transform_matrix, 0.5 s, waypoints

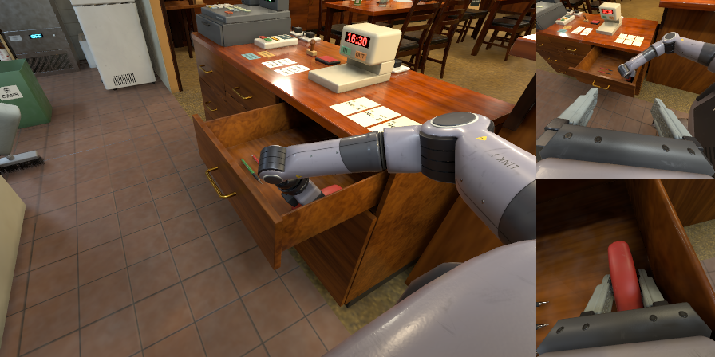R 483 -392 31, -3 -63 -77, -100 6 -1, 45. L 364 37 446, 29 -77 -57, -96 -23 -18, 94. Camera 132 -42 505, 67 -38 -64, -49 -87 0
right matrix: -0.054 -0.998 -0.030 0.483 -0.772 0.061 -0.633 -0.392 0.633 -0.011 -0.774 0.031; gripper: 0.045
left matrix: -0.010 -0.956 0.294 0.364 -0.594 -0.231 -0.771 0.037 0.804 -0.182 -0.565 0.446; gripper: 0.094

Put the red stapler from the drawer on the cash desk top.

right matrix: -0.057 -0.998 -0.027 0.484 -0.775 0.061 -0.629 -0.391 0.629 -0.014 -0.777 0.040; gripper: 0.030
left matrix: -0.010 -0.956 0.294 0.364 -0.594 -0.231 -0.771 0.037 0.805 -0.182 -0.565 0.446
